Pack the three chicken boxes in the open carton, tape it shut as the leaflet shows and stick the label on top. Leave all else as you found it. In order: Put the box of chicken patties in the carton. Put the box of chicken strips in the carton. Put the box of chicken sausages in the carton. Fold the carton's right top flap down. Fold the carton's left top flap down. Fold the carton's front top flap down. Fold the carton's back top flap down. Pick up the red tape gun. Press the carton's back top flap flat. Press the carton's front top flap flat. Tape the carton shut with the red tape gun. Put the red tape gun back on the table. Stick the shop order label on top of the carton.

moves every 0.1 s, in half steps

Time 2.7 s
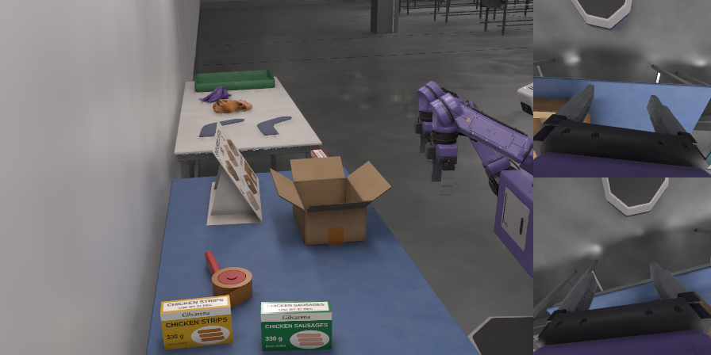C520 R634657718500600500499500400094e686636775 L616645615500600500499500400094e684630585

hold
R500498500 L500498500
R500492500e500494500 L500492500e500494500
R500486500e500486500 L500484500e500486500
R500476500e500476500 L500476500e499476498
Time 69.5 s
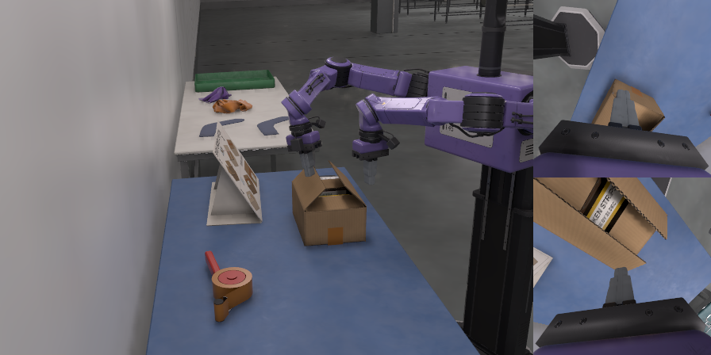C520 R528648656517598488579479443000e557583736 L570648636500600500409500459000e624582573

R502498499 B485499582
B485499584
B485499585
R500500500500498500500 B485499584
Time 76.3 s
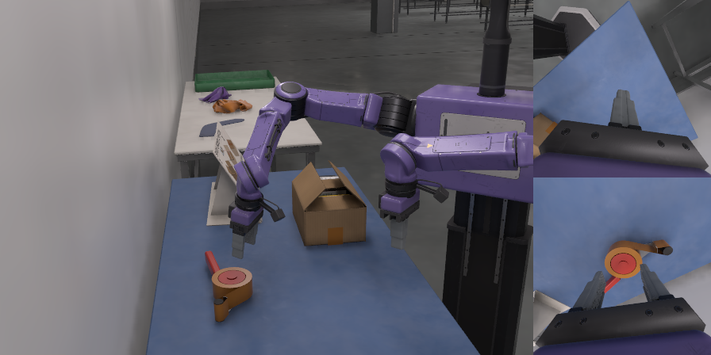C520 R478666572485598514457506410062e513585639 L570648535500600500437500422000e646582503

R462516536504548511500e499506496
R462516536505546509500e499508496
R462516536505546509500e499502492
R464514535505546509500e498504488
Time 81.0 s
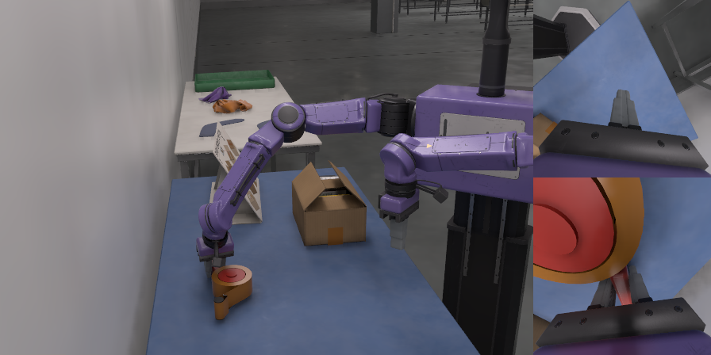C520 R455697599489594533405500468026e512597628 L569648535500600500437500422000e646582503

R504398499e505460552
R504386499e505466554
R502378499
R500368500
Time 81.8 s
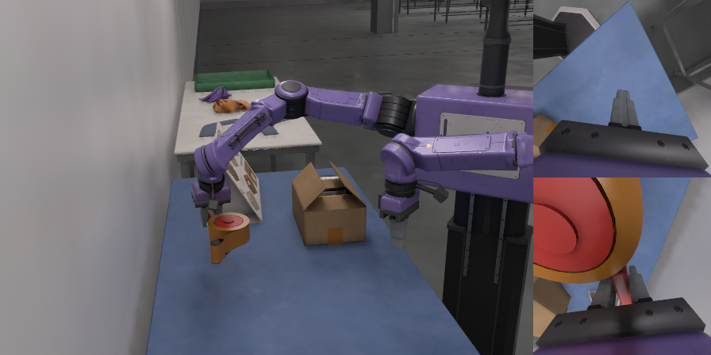C520 R456656599489594532405500468026e514585644 L570648535500600500437500422000e646581503

R502364499
R502402499
R502446499
hold
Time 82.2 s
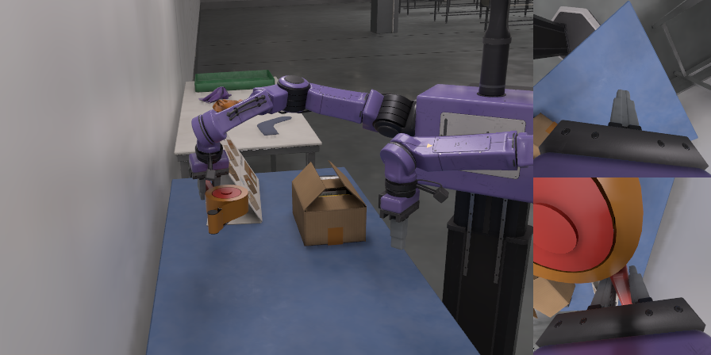C520 R456639599489594533405500469026e515581646 L570648535500600500437500422000e646581503

hold
hold
hold
hold
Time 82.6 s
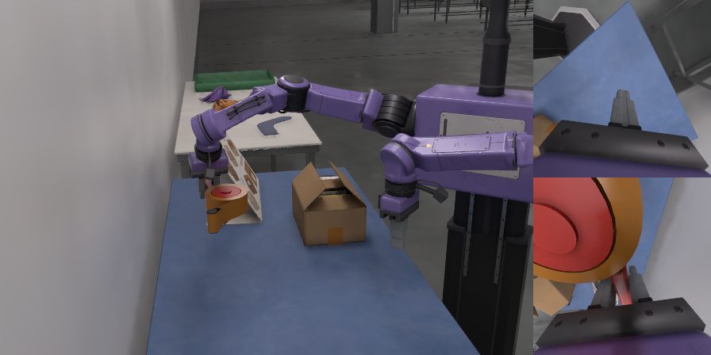C520 R456638599489594533405500469026e515581646 L569648535500600500437500422000e646581503

hold
R504494499
hold
R504496500496500500500
hold
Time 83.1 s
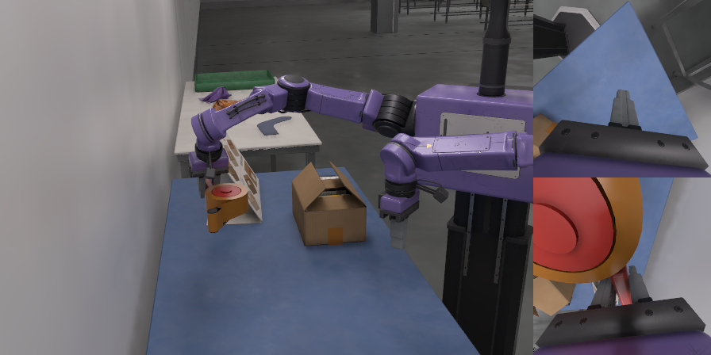C520 R456638599489594533405500469026e515581646 L569648535500600500437500422000e646581503

hold
R502496499
hold
R501496497499500498500 B499500498
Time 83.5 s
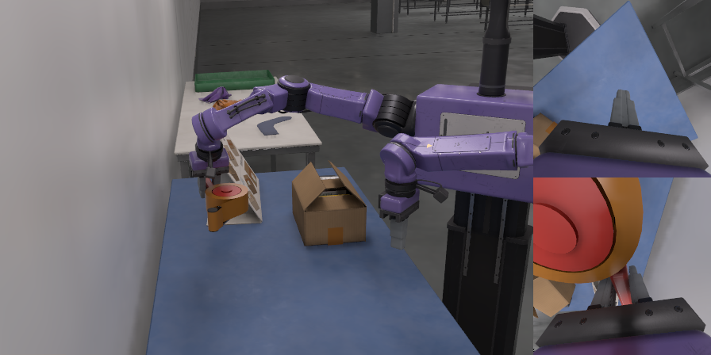C520 R456638599489594532405499469026e515582647 L569648535500600500437500422000e646581503

B497500491
B493500480
R502496506 L501498504 B488500468
B484501458
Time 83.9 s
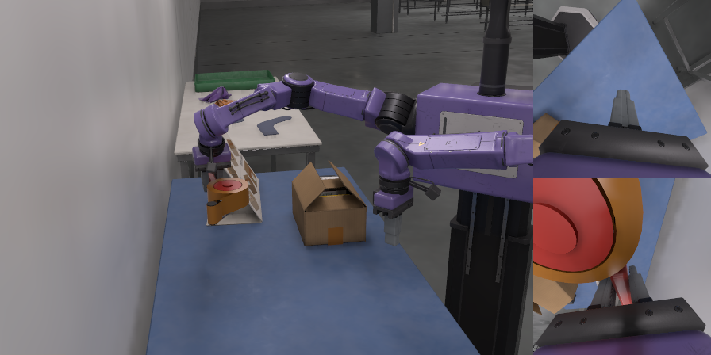C520 R458638614491594534403500475026e519581655 L567649543500600500432500427000e643581505

R504496509 B481501449
B478501441
R503496501497500499500 B475501435
L503500501 B472502428
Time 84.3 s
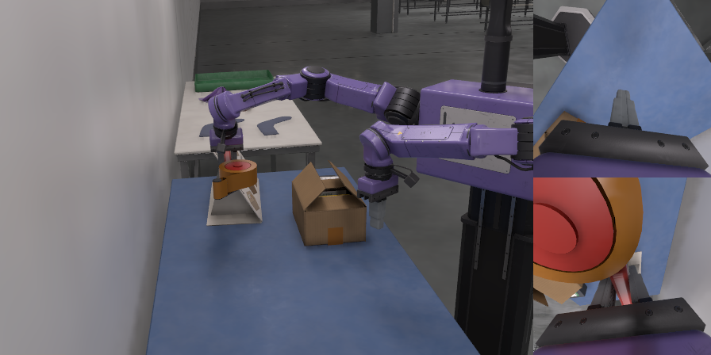C520 R467638656498594534400500493026e534582683 L562648566500600500420500440000e631581515

B471502423
R506496504 B470502420
L503498501 B469502419
B468502418
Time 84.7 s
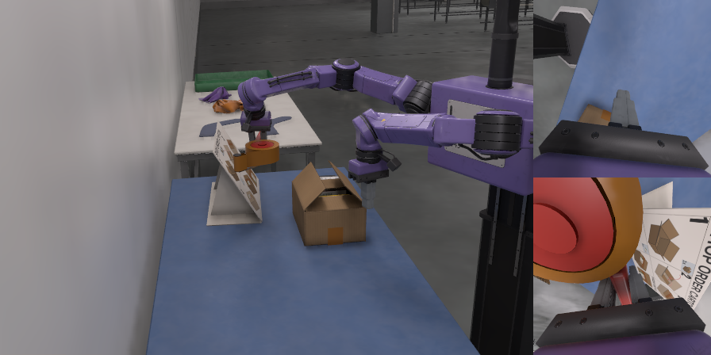C520 R492638707506594534401500516026e562582717 L562649597500600500408500460000e617581531

B469502419
B471502421
B472502425
B474502431
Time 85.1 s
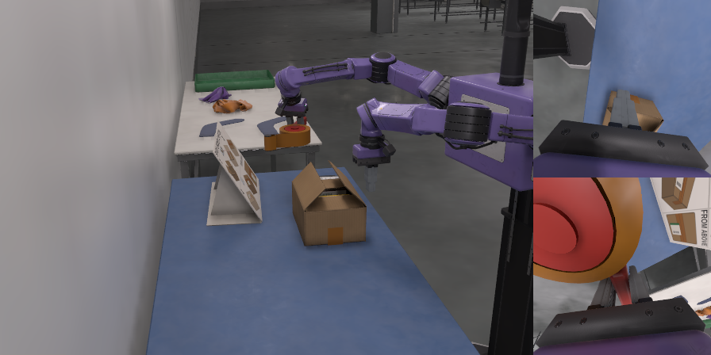C520 R526638749513594531408500538026e597582743 L570648626500600500402500482000e608581549

B476502439
R500494494 B480501447
B483501457
R495496493 B487501465
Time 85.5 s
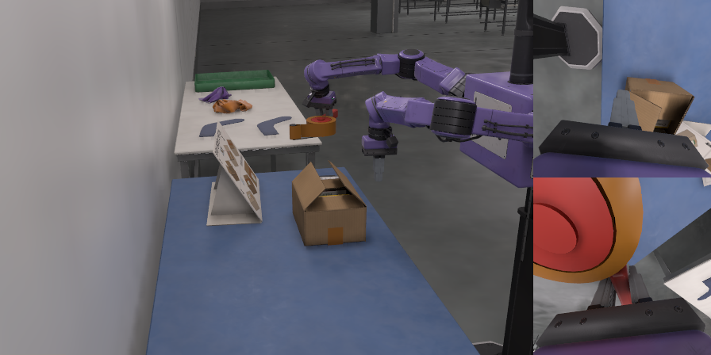C520 R551638770517594529414500550026e625582756 L577648642500600500400500496000e604581563

B490501475
R496496495 L499500496 B495501486
R495496493 L498500494
L498500494
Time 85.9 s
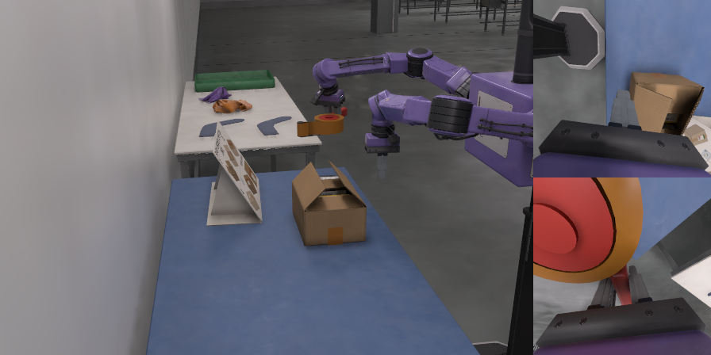C520 R559638776519594528416500555026e633581759 L580648647500600500400500501000e603581567

hold
hold
hold
R471506502491490510500 L470496511515498501540 B500500500
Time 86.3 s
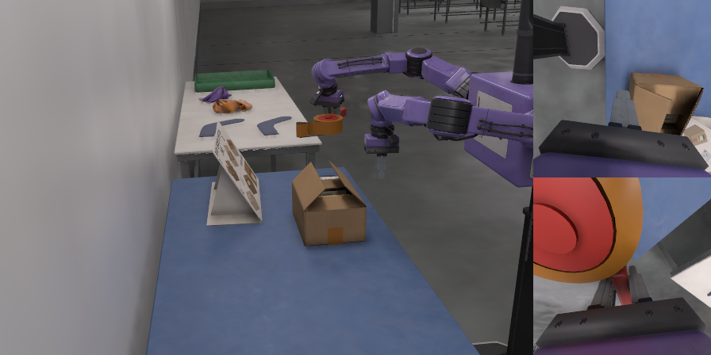C520 R559638776519594528416500555026e633581759 L580648647500600500400500501000e603581567

R438516504486478518500 L434496518529494502540
R411522508484470525500 L404496523541492502540e495550474
R403522509485468529500 L396496524544492503540e494560479
R404518513489466532500 L397494526546492502540e496560484
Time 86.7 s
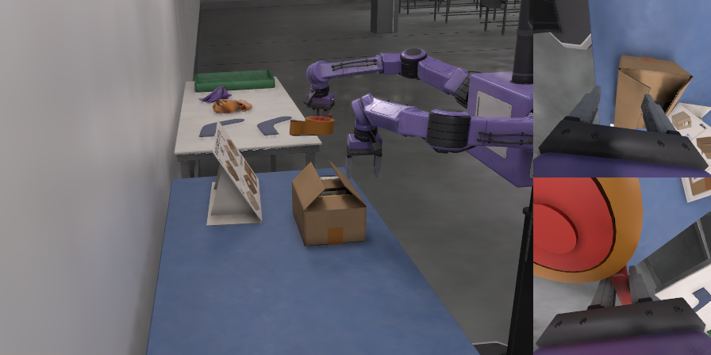C520 R545642777502597522409493541026e628581756 L565648651499598522400500496083e602588564

R408512516492466535500 L399492527546492502522e497558493
R410508517496466536500 L399490527546490504500
R410502517499468537500 L403490526542490503500
R412502516503470537500 L431494515531492503500
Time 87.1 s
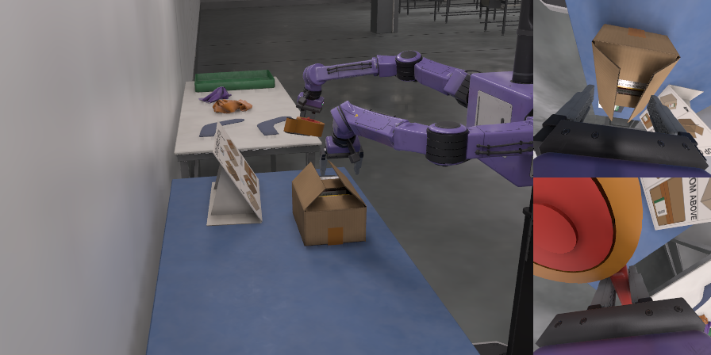C520 R531644780482597519406478525026e623583754 L550646656497590543400500492094e602597564

R414498515503470537500 L462496508
R420494515508470538500
R426488513508470538500
R433486510510472537500e496520501
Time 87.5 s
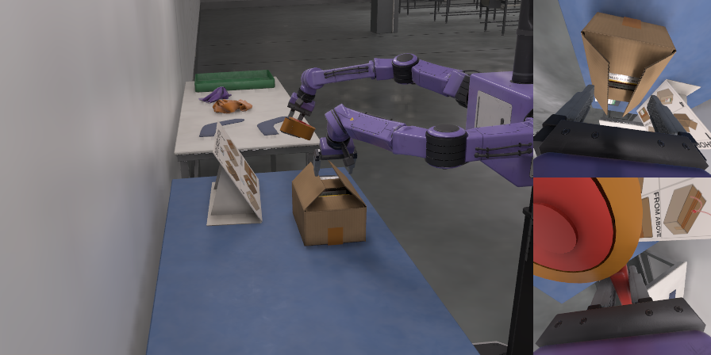C520 R517644783459590518410458508026e620585752 L545646657495587550400500490094e602599565

R436486507512474536500e499522503
R441486503512474538500
R446484499512474538500
R455482494514474537500
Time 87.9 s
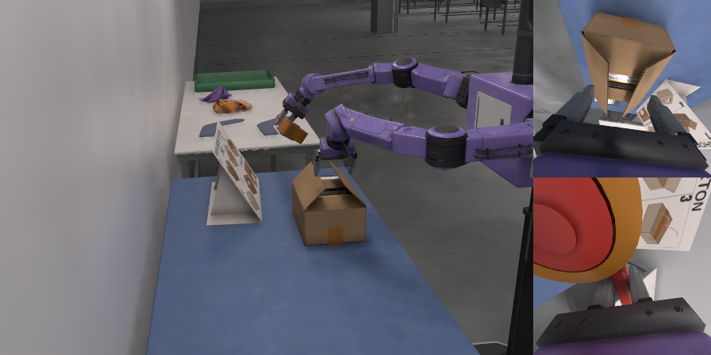C520 R506643784439577517421440490026e620589753 L545646657495587550400500490094e602599565

R462480489513474536500
R469480486514476537500
R474478482514476537500
R481480477516478537500
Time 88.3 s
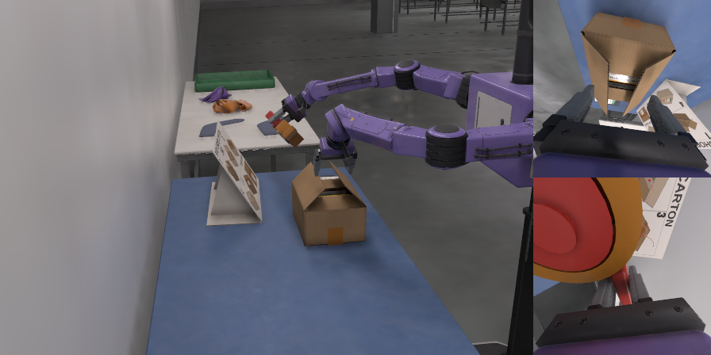C520 R499640781420559513441425471026e623591755 L545646657495587550400500490094e602599565

R488478475516478537500
R497480469516480537500
R504480466518480536500
R509484462516482532500
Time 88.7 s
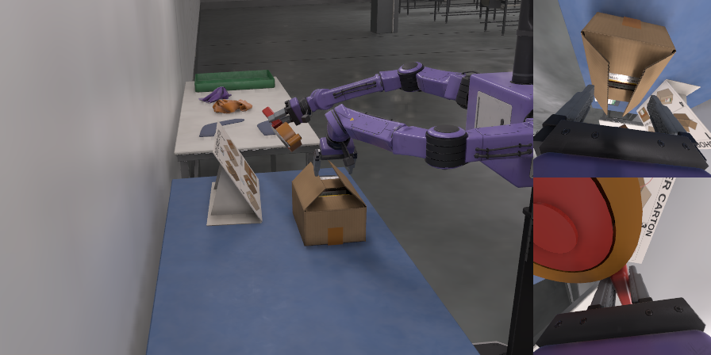C520 R498637777408539508462418456026e628594758 L545646657495587550400500490094e602599565

R515486467515486529500
R520488469515488529500e517472506 Le499500498
R530488467516490530500
R539490462519492533500
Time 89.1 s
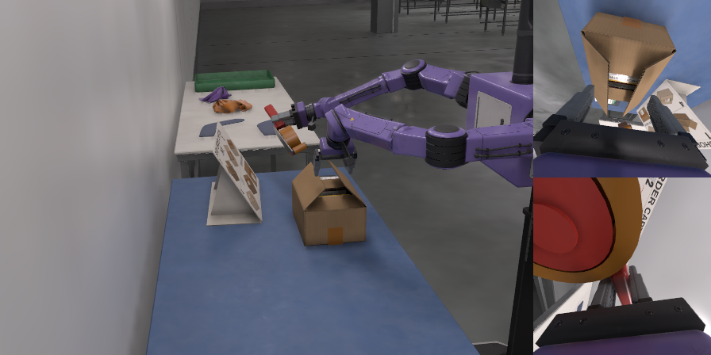C520 R500636772403524504477418447026e631592759 L545646657495587550400500490094e602599565

R550492462522494536500
R555494460525494538500
R565498463525498538500
R571502462526502535500 L502500499
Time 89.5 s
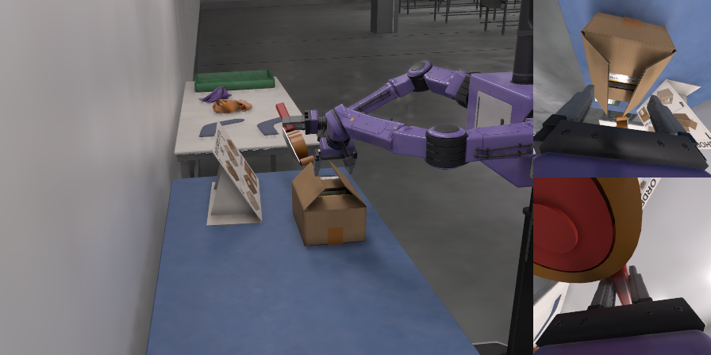C520 R510635765400499504498425434026e638595762 L545646657495587550400500490094e602599565

R578506464526506535500
R584508468526510535500
R592514472525514533500
R588516478524516529500
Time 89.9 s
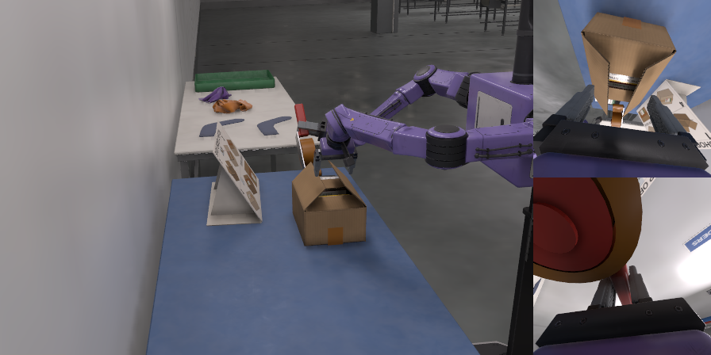C520 R523637761402481507507436424026e645599764 L545646657495587550400500490094e602599565

R563512485516512520500
hold
hold
hold
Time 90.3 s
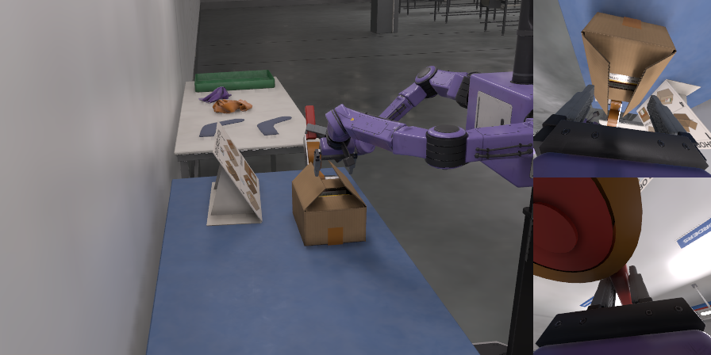C520 R531639759404472511508442419026e647600765 L545646657495587550400500490094e602599565

hold
hold
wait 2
R500496500501500502500 L503498497
hold
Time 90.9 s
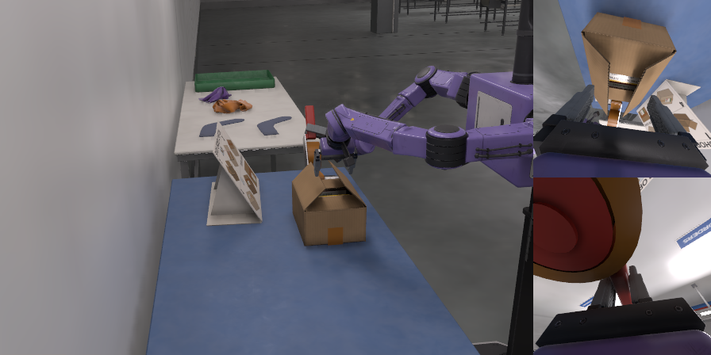C520 R531639759405472511508442419026e646600765 L545646657495587550400500490094e602599565

hold
hold
R501498497 L502504499
R500498489502498499500 L502526499
R500500478504498500500 L500552500500498500500e503528501
